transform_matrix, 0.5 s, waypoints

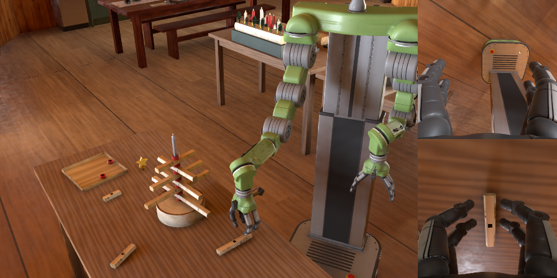R 615 -217 60, 0 0 -100, 45 89 0, 39, tips 18 -28 147, 18 28 147, -18 28 146, -18 -27 146. L 252 173 90, 0 0 -100, 0 -100 0, 126, tips 18 74 147, 18 -74 147, -18 -74 147, -18 74 147. Base. Camera 1758 305 1131, -76 -43 -48, -47 88 -6
right matrix: -0.894 0.449 -0.002 0.615 0.449 0.894 0.005 -0.217 0.004 0.003 -1.000 0.060; gripper: 0.039; thumb: 0.018 -0.028 0.147; index: 0.018 0.028 0.147; middle: -0.018 0.028 0.146; ring: -0.018 -0.027 0.146
left matrix: 1.000 0.000 -0.002 0.252 0.000 -1.000 0.000 0.173 -0.002 0.000 -1.000 0.090; gripper: 0.126; thumb: 0.018 0.074 0.147; index: 0.018 -0.074 0.147; middle: -0.018 -0.074 0.147; ring: -0.018 0.074 0.147
base: 0.000 0.000 0.000

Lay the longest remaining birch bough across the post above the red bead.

right matrix: -0.893 0.449 -0.002 0.622 0.449 0.893 0.004 -0.213 0.003 0.003 -1.000 0.015; index: 0.018 0.027 0.147; middle: -0.018 0.027 0.146
left matrix: 1.000 0.000 -0.002 0.252 0.000 -1.000 0.000 0.172 -0.002 0.000 -1.000 0.090
